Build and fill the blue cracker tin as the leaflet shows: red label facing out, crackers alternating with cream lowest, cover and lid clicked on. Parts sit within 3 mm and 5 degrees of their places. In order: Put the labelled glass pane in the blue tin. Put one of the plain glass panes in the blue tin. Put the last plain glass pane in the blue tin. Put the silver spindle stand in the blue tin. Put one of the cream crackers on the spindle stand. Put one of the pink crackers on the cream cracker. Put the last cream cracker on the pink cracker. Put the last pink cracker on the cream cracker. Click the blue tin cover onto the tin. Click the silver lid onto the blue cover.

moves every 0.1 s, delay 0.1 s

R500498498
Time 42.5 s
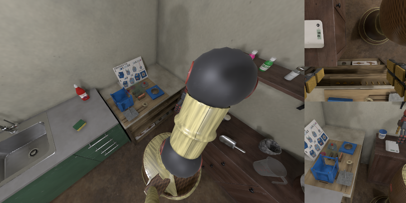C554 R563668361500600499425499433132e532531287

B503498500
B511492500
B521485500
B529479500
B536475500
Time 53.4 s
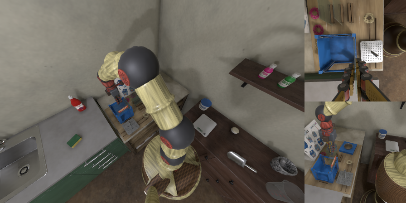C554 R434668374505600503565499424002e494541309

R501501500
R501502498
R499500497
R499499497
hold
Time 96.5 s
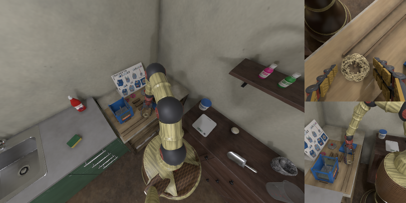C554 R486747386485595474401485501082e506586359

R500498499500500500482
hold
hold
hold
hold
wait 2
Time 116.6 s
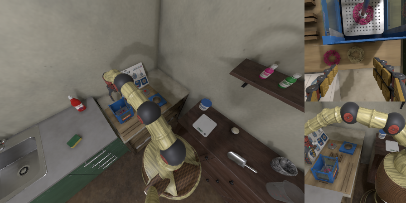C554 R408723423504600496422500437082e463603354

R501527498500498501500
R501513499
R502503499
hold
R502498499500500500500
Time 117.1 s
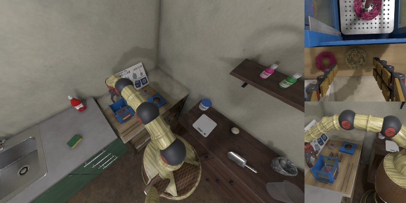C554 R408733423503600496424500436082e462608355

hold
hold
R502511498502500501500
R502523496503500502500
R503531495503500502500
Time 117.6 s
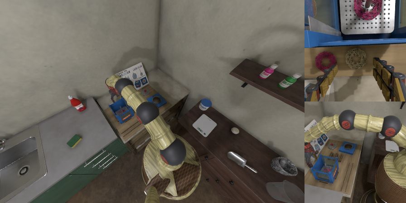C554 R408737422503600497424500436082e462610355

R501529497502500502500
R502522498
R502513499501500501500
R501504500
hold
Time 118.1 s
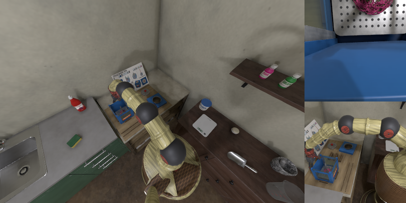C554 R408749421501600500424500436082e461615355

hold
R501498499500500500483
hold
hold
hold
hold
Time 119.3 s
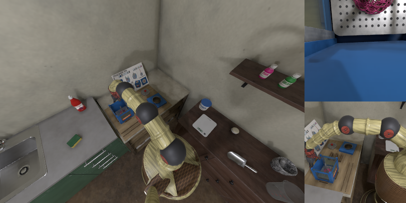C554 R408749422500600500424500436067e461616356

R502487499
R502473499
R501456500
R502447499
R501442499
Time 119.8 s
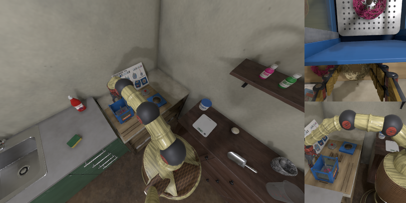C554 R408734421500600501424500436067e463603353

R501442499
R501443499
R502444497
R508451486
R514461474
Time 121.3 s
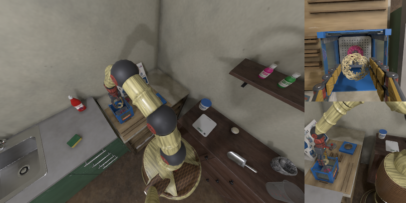C554 R424703390500600500424501436067e477563331

hold
hold
R502508499
R502519499
R502529499
R501534500
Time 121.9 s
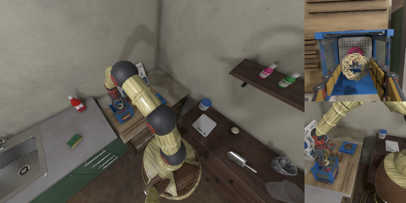C554 R424709390501600500424500436067e474568333

R501542500
R501546500
R502542499
R502533499
R501521500
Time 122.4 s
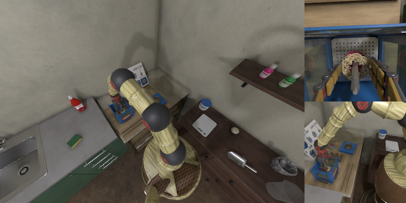C554 R424732389501600500424500436067e469582339

R502513499
R502507500
R501503500500500501509
hold
hold
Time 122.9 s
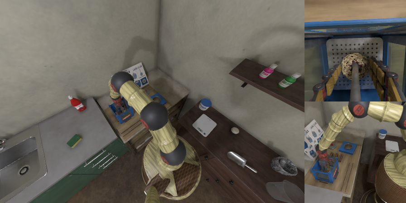C554 R424738389500600500424500436067e467585341

hold
hold
hold
hold
hold
R502487500
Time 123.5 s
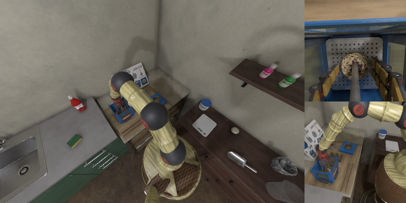C554 R424738389500600500424500436076e467585341

R502474500
R501459500
R502451498
R501445500
R501446501
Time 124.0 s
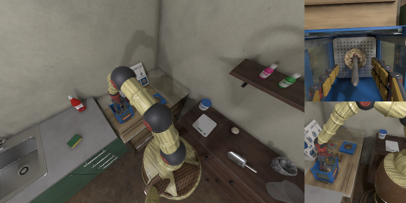C554 R424717389500600500424500435076e473571335

R501449506
R502455510500500499506
R501465514
R501474516
R502480527
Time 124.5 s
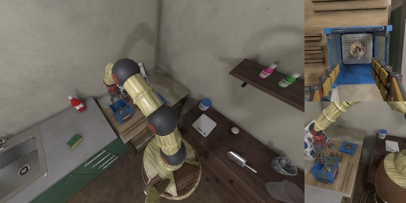C554 R424697395500600501424501435076e478562332

R503483540
R503490549
R503497552
R503507551
R503515548
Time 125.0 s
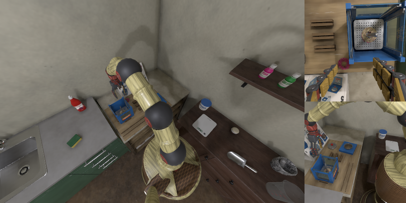C554 R424694420501600500424500435082e478572344

R502528539
R502538529
R501547518
R501550512
R502551508
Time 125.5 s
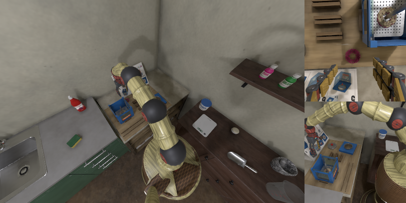C554 R425715434501600499424500436082e474593357

R501548507
R501539505
R500527503
R500512500
R501502498
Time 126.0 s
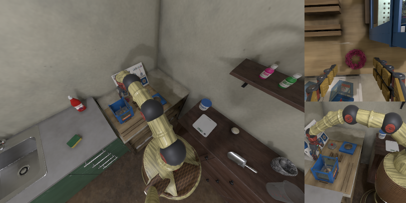C554 R426734437501600500424500436082e473606361

hold
hold
hold
hold
R500499499
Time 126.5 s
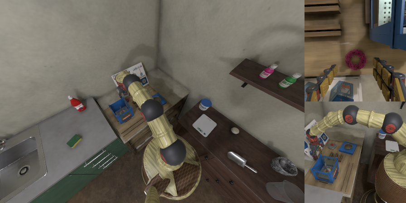C554 R426734437500600500424500436082e473606361

R500499499
hold
R500498499
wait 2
R501510499
R500522499
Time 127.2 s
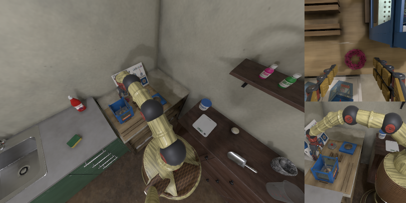C554 R425734438500600500424500436082e472608362

R501531499
R500528500
R501521499
R501511499
R501503499
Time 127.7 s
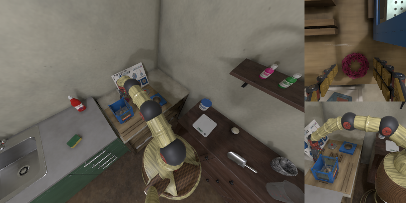C554 R425748437501600500424500436082e471618363

R501500498
hold
hold
R501498499500500500483
R501498499
hold
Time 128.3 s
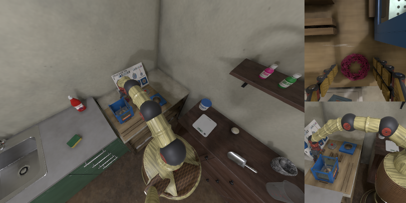C554 R425749437500600500424500436082e471618364

hold
hold
hold
hold
hold
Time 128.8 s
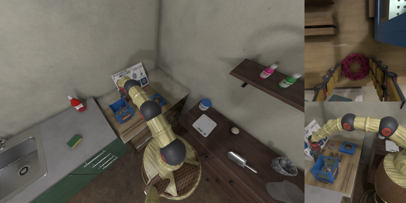C554 R425749437500600500424500436065e471618364

hold
hold
hold
hold
R501498498500500500496
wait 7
R501485499
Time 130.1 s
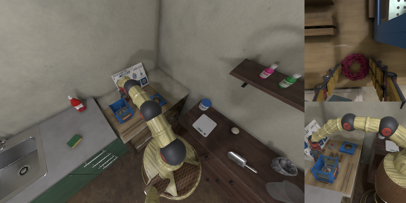C554 R425749437500600500424500436064e471618364

R501471499
R500454500
R501446498
R501441499
R501441498
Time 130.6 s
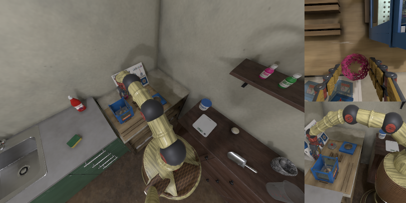C554 R425727437500600501424501435064e473601360

R501442497
R500442495
R500447483
R500454470
R500470455
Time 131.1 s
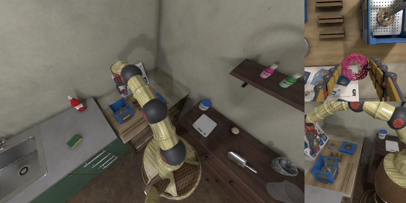C554 R425699430500600501424501436064e477580350

R499485446
R499498443
R499504444
R500511445
R500513447
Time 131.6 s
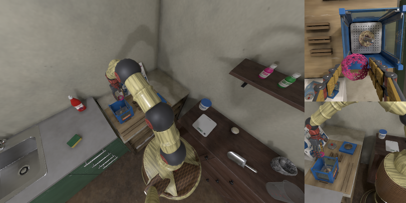C554 R424698402500600501424501436064e478565336

R501512458
R501509471
R501505486
hold
hold
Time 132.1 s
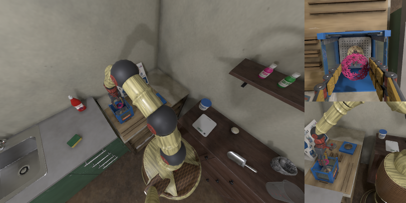C554 R424703389501600500424501435064e477563331

hold
hold
hold
R501508499
R501518500
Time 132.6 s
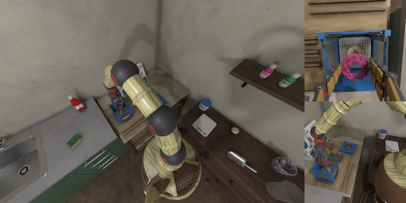C554 R423704389500600500424501436064e476564331

R502529501
R501533501
R502541500
R501544500
R502541499
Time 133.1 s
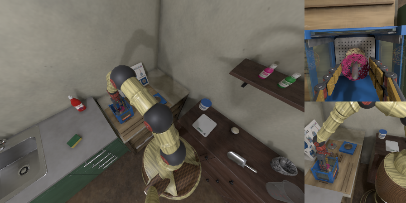C554 R424725389501600500424501436064e471576337

R502532499
R501521500
R502513499
R502506500
R502503500500500500512
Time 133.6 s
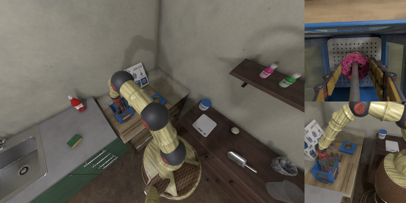C554 R424736389501600500424501435064e468584340

hold
hold
hold
hold
hold
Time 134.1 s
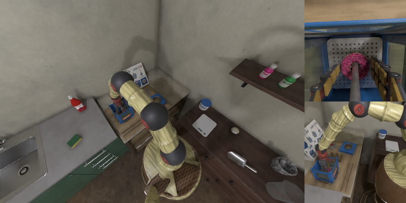C554 R424737389501600500424501435076e468584340

hold
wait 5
R502487500
R502474500
R502459500
R502450499
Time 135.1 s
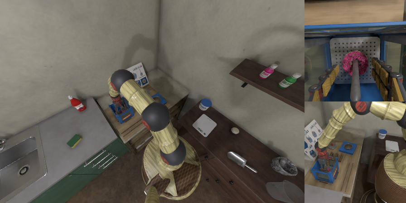C554 R424728389501600500424501435076e470578337

R501444500
R501446500
R501453500
R503463501499500500540
R509475504500501500540
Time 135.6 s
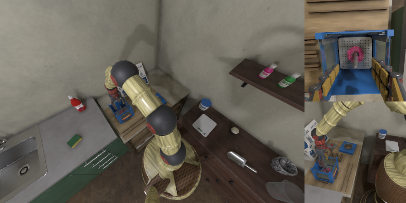C554 R424702390500600501424500435076e477563330

R518486508500501500540
R531493513499501500540
R542497518499501500540
R549498522500501500540
R551499522500501500540
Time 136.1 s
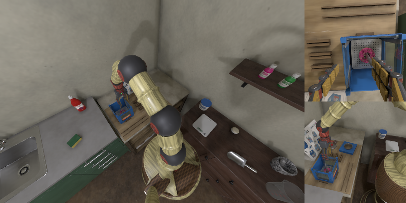C554 R441699397500600500422500437080e487559333

R550498522500501499540
R550498523501501499538
R550500522501502499500
R550502521
R549504521
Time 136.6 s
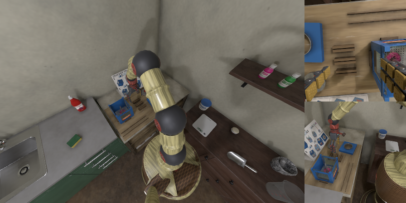C554 R467700409500600500421500439120e499558338

R548508522500501499500
R547513521500502499500
R546518520
R544522519501501500500
R542525518501502500500
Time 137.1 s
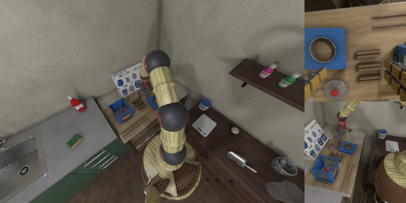C554 R492708420499600499420499440124e510564348

R540529517501502499500
R537532517
R535534515501501499500
R533533514
R527526511
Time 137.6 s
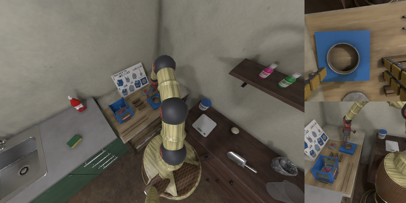C554 R511726429499600499418499442124e519577359

R519517507502501500500
R508507503
R502501500
hold
R499498499500500499500
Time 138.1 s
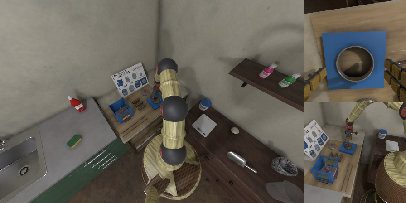C554 R516731431499600500418499443124e521581362

hold
hold
hold
hold
R499498497
hold
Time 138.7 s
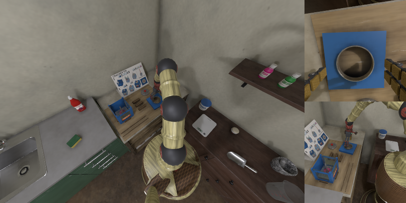C554 R516731431500600500418500443124e521581362

hold
hold
R499507500500500500497
R499517501
R499525501
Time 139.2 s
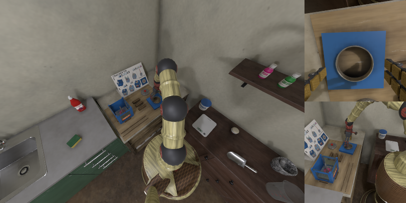C554 R516733432500600500418500443124e520585364

R499526501
R499520500
R500511499
R500502499
R500500497
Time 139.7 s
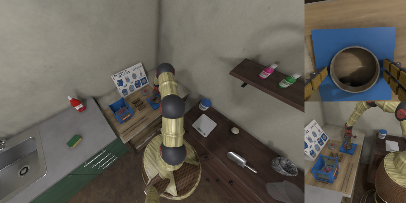C554 R516744432500600500418500443121e520591367

hold
R500498499500500500474
R500498499
hold
hold
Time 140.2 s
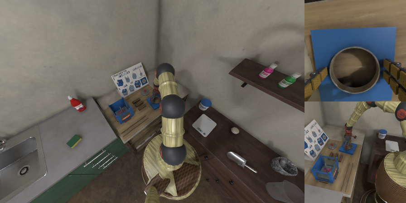C554 R516745432500600500418500443121e520592367

hold
hold
hold
hold
hold
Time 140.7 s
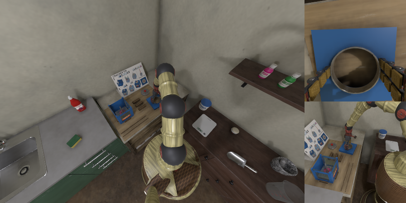C554 R516744432500600500418500443105e520592367

hold
hold
hold
R499487498
R497474497
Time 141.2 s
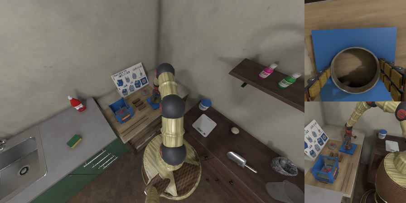C554 R515743431500600499418500443105e520590366

R488460494
R478454487500499500500
R470453485
R467455483500499500500
R467456483499498501500
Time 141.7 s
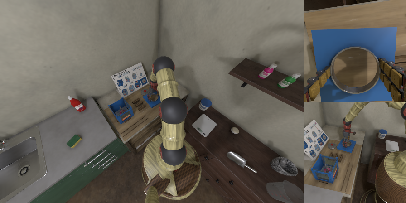C554 R504722426500600501418501442105e514573356

R466457484499498501500
R464460482
R461463480499499500500
R457468478499498500500
R454473477
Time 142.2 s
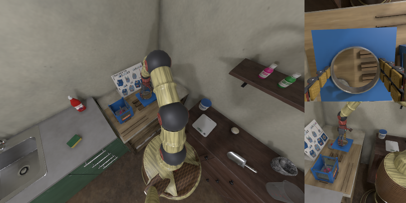C554 R484702417500600500420500440105e506560343

R452480477500498501500
R451485476
R450491475499499501500
R449495475499499501500
R449497476500498501500
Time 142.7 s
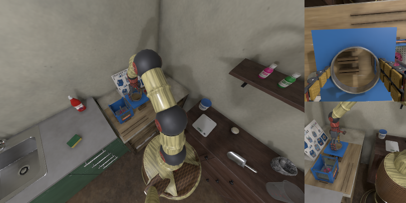C554 R459696406500600500422500438105e495557335

R450498475500498501500
R450497475
R450498475500499501500
R453498477500498501500
R458499479
